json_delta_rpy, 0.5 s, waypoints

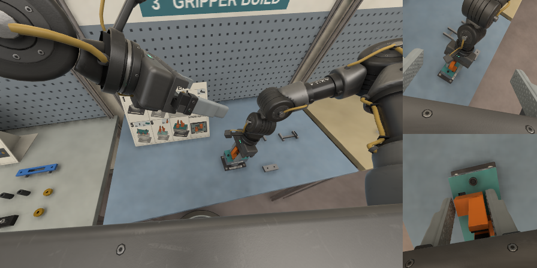R 398 -172 961, -3 23 -97, 99 14 0, 40. L 335 -17 1344, 32 -74 -59, -88 -47 12, 110. Base. Camera 123 -4 1506, 59 -4 -80, -6 -100 0

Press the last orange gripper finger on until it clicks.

{"right": {"position": {"x": 0.2, "y": -0.1, "z": 19.7}, "rotation": {"roll": 0.6, "pitch": 0.3, "yaw": -0.6}, "grip": 0.72}, "left": {"position": {"x": 0.2, "y": -0.1, "z": -0.2}}, "base": {"forward": 0.2, "left": 0.0, "turn_left": 0.0}}
